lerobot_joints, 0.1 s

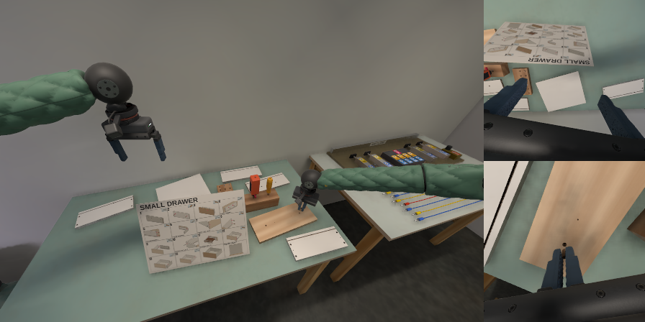R joints 82 54 -114 107 -105 63 -92, 683 -309 62, 0 0 -100, 50 86 0, 6. L joints 99 68 -84 131 101 -98 64, 567 301 486, 0 0 -100, 0 100 0, 110. Torso joints 829. Base. Camera 149 0 800, 78 0 -62, 0 -100 0
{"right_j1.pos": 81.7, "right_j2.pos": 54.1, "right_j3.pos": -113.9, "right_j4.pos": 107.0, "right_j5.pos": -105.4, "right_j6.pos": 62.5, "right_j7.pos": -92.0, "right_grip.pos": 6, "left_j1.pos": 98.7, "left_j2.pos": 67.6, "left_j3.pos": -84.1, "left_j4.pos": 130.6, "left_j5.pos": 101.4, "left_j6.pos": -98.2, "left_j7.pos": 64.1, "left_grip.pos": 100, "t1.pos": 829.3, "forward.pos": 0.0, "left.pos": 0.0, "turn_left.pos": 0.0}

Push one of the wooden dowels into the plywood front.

{"right_j1.pos": 80.6, "right_j2.pos": 53.5, "right_j3.pos": -114.0, "right_j4.pos": 106.0, "right_j5.pos": -106.1, "right_j6.pos": 61.7, "right_j7.pos": -92.0, "right_grip.pos": 0, "left_j1.pos": 98.7, "left_j2.pos": 67.6, "left_j3.pos": -84.1, "left_j4.pos": 130.6, "left_j5.pos": 101.4, "left_j6.pos": -98.2, "left_j7.pos": 64.1, "left_grip.pos": 100, "t1.pos": 829.2, "forward.pos": 0.0, "left.pos": 0.0, "turn_left.pos": 0.0}
